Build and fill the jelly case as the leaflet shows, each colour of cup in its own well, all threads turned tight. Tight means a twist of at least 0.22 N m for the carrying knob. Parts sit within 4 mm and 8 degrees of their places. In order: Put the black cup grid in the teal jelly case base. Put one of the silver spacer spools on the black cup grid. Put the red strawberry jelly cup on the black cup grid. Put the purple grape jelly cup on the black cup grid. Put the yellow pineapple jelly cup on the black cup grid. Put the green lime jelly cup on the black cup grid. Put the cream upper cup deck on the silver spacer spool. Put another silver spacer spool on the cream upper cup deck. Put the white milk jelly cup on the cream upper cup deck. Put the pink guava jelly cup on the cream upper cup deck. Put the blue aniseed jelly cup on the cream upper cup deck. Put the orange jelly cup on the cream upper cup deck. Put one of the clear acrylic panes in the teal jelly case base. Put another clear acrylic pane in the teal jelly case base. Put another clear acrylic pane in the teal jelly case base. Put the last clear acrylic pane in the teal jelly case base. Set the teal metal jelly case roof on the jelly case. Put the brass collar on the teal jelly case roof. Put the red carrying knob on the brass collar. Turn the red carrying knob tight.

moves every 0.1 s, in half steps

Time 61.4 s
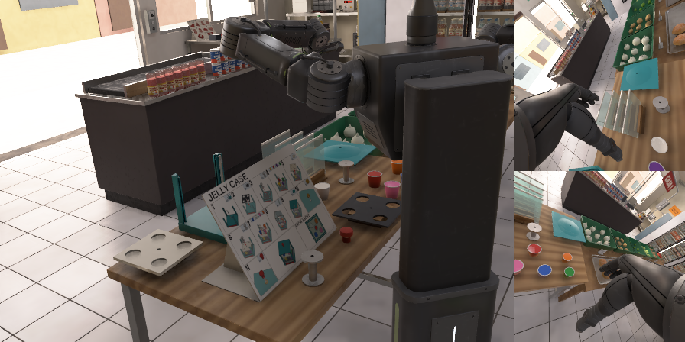C521 R658608643501600498483503598080t513490603i518589604m503590605r489590602l476588586e713562566 L540593656500600500516500401081t513510603i518411604m503410605r489410602l476412586e486542582

R494600456506504502500e504616462
R492568466e499578470
R495536478
hold
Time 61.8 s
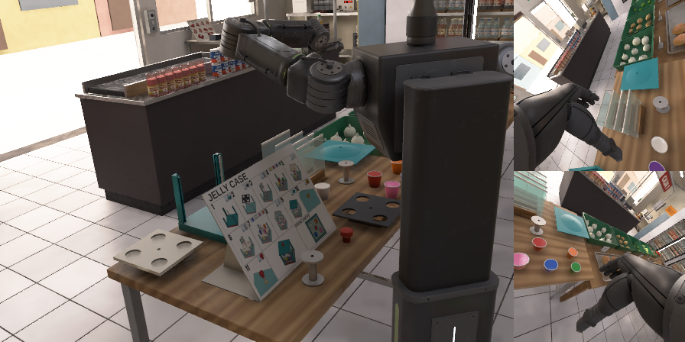C521 R657620638500600500484500599080t513490603i518589604m503590605r489590602l476588586e714579560 L540593656500600500516500401081t513510603i518411604m503410605r489410602l476412586e486542582

hold
hold
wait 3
R498498494
R498496494
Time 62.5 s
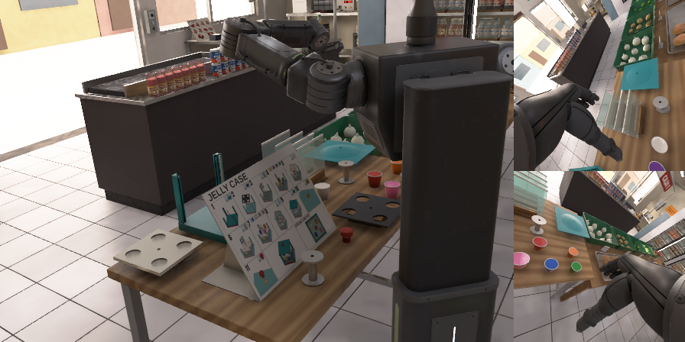C521 R657620637500600500484500599080t513490603i518589604m503590605r489590602l476588586e714580560 L540593656500600500516500401081t513510603i518411604m503410605r489410602l476412586e486542582

hold
hold
hold
L507524486500506502500
L517550473502514504500
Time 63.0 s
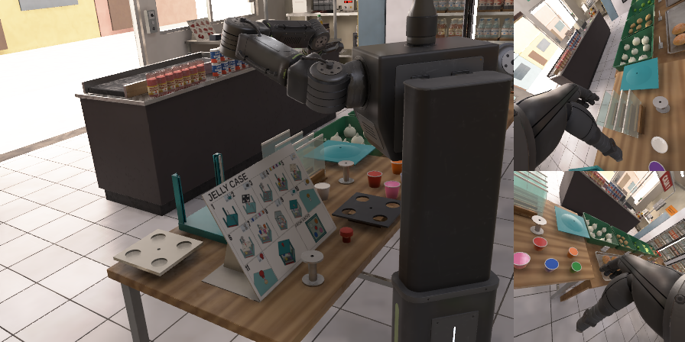C521 R657620637500600500484500599080t513490603i518589604m503590605r489590602l476588586e714580560 L540594656500600500516500401081t513510603i518411604m503410605r489410602l476412586e486542582

L526580457502522506500
L532598449502528506500e494536508
L537608444502530506500
L539612442502530506500
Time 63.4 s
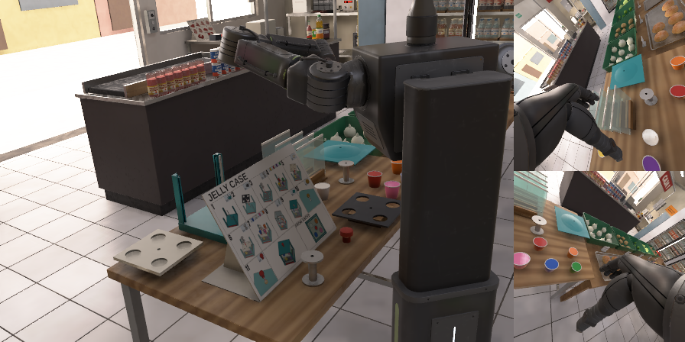C521 R657620637500600500484500599080t513490603i518589604m503590605r489590602l476588586e714580560 L545607650496600501503501400081t513510603i518411604m503410605r489410602l476412586e485548583

L539614442502532506500
L539614442502532506500e507556518
L539614442502532506500
L541612440500532506500
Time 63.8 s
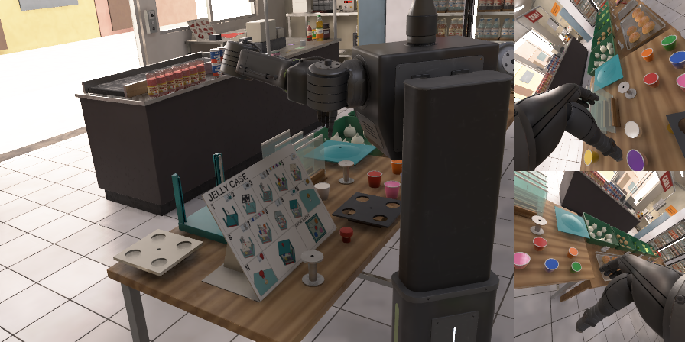C521 R657620637500600500484500599080t513490603i518589604m503590605r489590602l476588586e714579560 L552629639492600504482502402081t513510603i518411604m503410605r489410602l476412586e486558586

L539614442500532508500
L539614442502532508500e525574519
L539612442502530506500e527572517
L539612442502530506500e531574515
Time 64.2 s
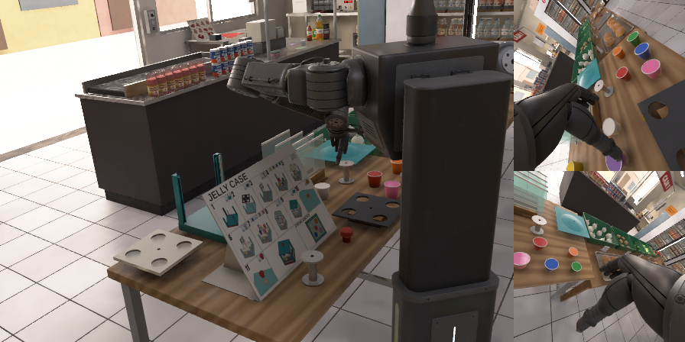C521 R657620637500600500484500599080t513490603i518589604m503590605r489590602l476588586e714580560 L559649629488599506464501407081t513510603i518411604m503410605r489410602l476412586e490571590

L539612442502530506500e534578511
L537610442502530506500e536578508
L532598447502528506500e532570503
L526582457502524504500e524566495
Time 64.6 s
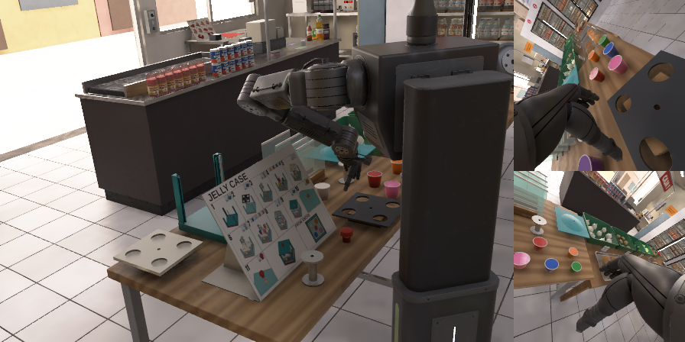C521 R657620637500600500484500599080t513490603i518589604m503590605r489590602l476588586e714580560 L566668620485598509448500415081t513510603i518411604m503410605r489410602l476412586e496584592

L517552471e514548493
Le506526494
L500506494502502500500
L498500498
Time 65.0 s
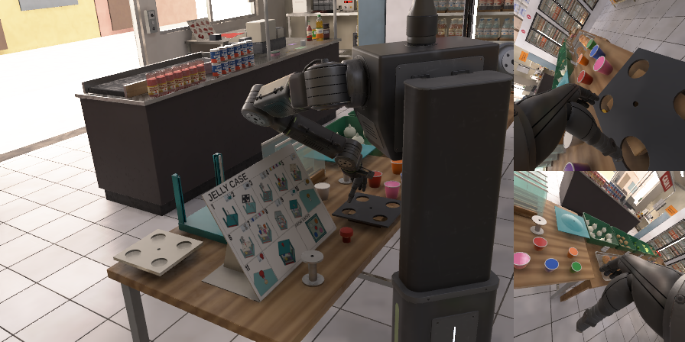C521 R657620637500600500484500599080t513490603i518589604m503590605r489590602l476588586e714580560 L568675617485598511442500418081t513510603i518411604m503410605r489410602l476412586e498590591

hold
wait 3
L496498496
hold
hold
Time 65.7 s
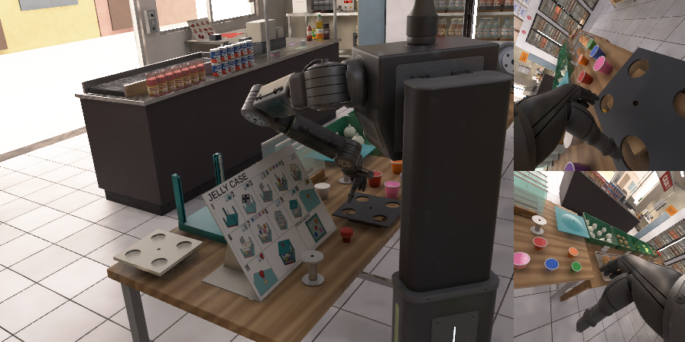C521 R657620637500600500484500599080t513490603i518589604m503590605r489590602l476588586e714580560 L568675617485598511442500418081t513510603i518411604m503410605r489410602l476412586e497590590

hold
hold
L498510498500506502500
L498522498502512504500e498518492
L496532498502516504500e497530486
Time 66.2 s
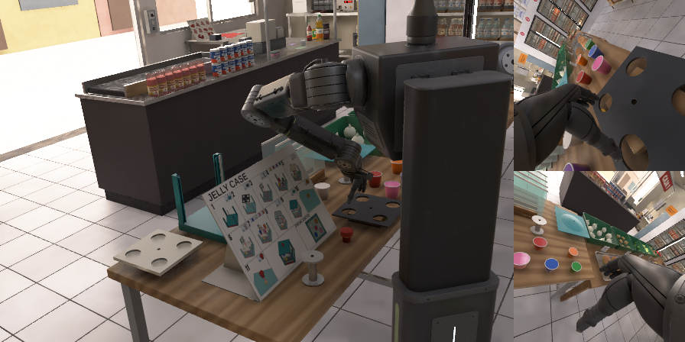C521 R657620637500600500484500599080t513490603i518589604m503590605r489590602l476588586e714580560 L568677617484598512440500420081t513510603i518411604m503410605r489410602l476412586e498591590

L496536498502514504500
L496532498
L496524500
L486512507
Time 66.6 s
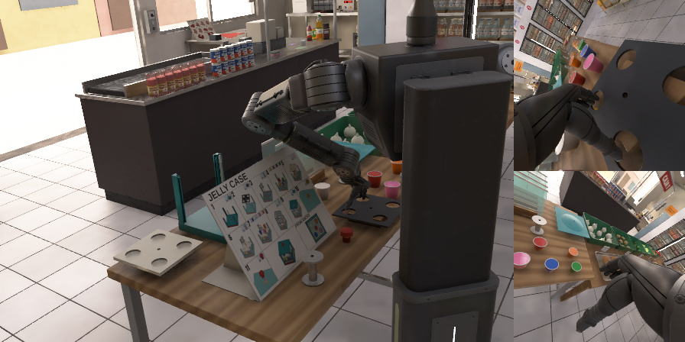C521 R657620637500600500484500599080t513490603i518589604m503590605r489590602l476588586e714580560 L567682617483598513435499424081t513510603i518411604m503410605r489410602l476412586e498595588

L475504515
L467500519
L467500519
L477500513
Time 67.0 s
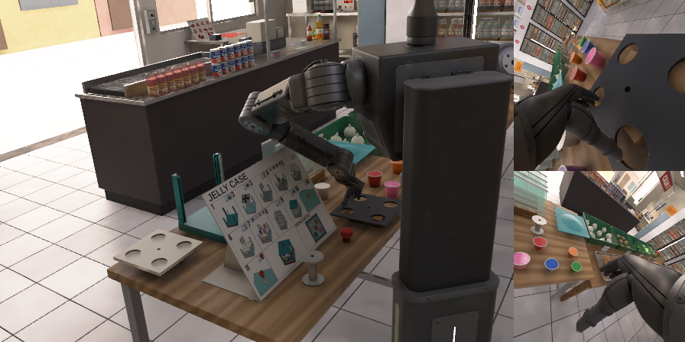C521 R657620637500600500484500599080t513490603i518589604m503590605r489590602l476588586e714580560 L563683620483598513435499424081t513510603i518411604m503410605r489410602l476412586e495594587

L490500504t500498501i500502501m500503500r500503500l500502501
L506500494500494500500t500495501i500505501m500505500r500505500l500503502
L517502487500486500500t500496501m500505500r500505500
L519504485500484500500t500497501i500502500m500501500l500502501
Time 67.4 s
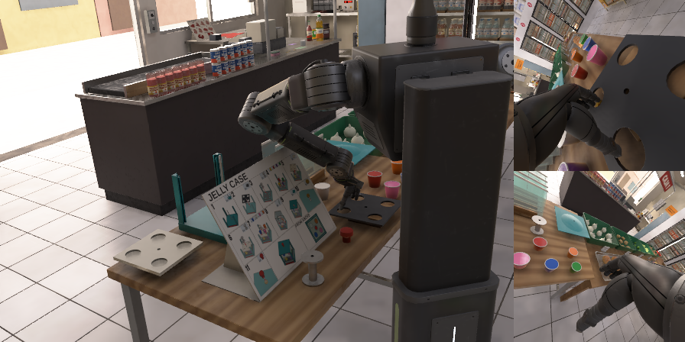C521 R657620637500600500484500599080t513490603i518589604m503590605r489590602l476588586e714580560 L563683620482598513437499422078t513506604i518416605m504415605r490415602l476415587e495595587

L513502489i500501500m500502500
L506502492m500501500
L500500496502498500500
hold
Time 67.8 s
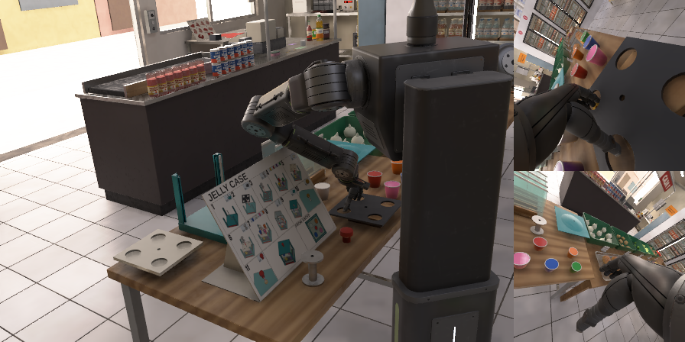C521 R657620637500600500484500599080t513490603i518589604m503590605r489590602l476588586e714580560 L565684619482598512441499419077t513505605i518416605m504416605r490416602l477416588e497597587

Lt500499500i500503500m500503500r500503500l500499499
Lt500496500i500505500m500505500r500505500l500500501
Li500505500m500505500r500505500l500499500
Lt499497499i500505500m500505500r500505500
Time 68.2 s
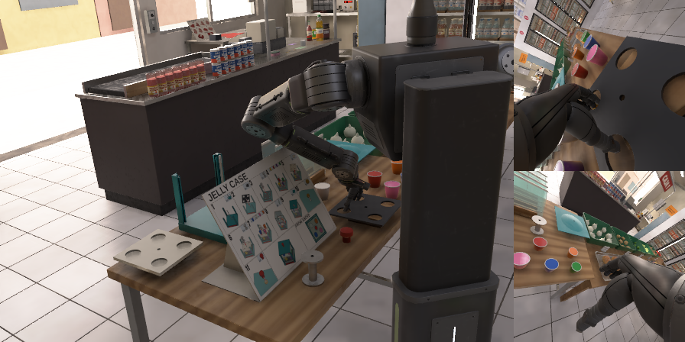C521 R657620637500600500484500599080t513490603i518589604m503590605r489590602l476588586e714580560 L565684619482598512442499419068t513502605i518421605m504420605r490420602l476415587e497597587

Lt499497499i500505500m500505500r500505500l500504502
Lt500496500i500505500m500505500r500505500
Lt500494500i500505500m500505500r500505500l500504502
Lt500494500i500505500m500505500r500505500l500504502
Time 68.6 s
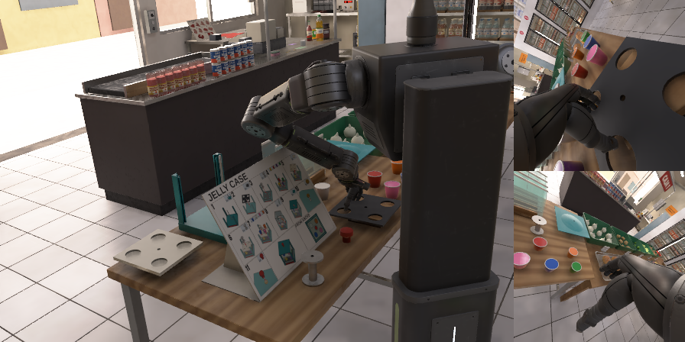C521 R657620637500600500484500599080t513490603i518589604m503590605r489590602l476588586e714580560 L565684619482598512442499419058t513498604i518427605m504426605r490426602l476419589e497597587

Lt500495500i500501500m500505500r500505500l500504502
Lt500498500m499500500r500505500l500505502
Lt500486500i500507500m500503500l500509501
Lt501473497i500514499m500506499l500508501
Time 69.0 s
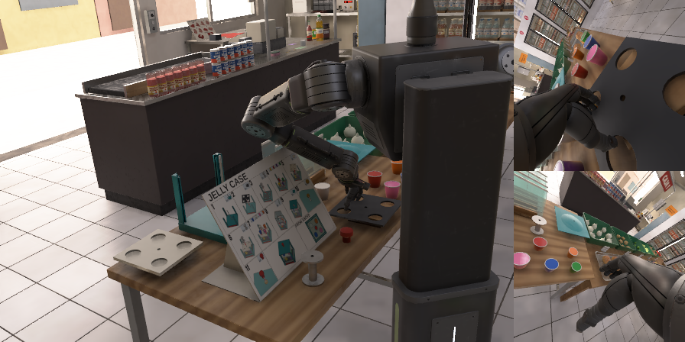C521 R657620637500600500484500599080t513490603i518589604m503590605r489590602l476588586e714580560 L565684619482598512442499419056t513496604i518428605m503428605r490432602l477426592e497597587

Lt502465494i500519498m500510499
Lm500510498r500505499
Lt502467493i499521497m500512498l500502500
hold
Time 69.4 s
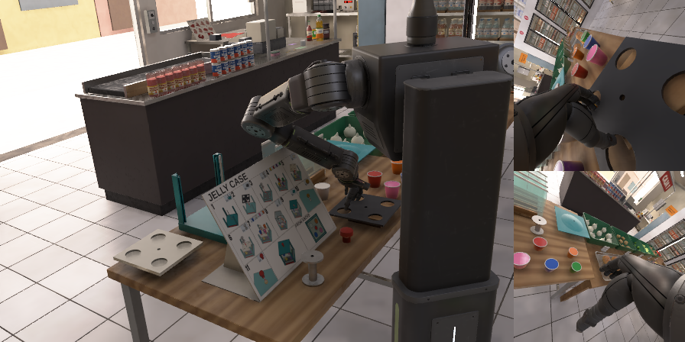C521 R657620637500600500484500599080t513490603i518589604m503590605r489590602l476588586e714580560 L565684619482598512441499419053t513494605i517428605m503428605r489432602l477432592e497597587

hold
L496484500t502466493
L494464502500502500500e490470508
L486436505500506498500e478446509
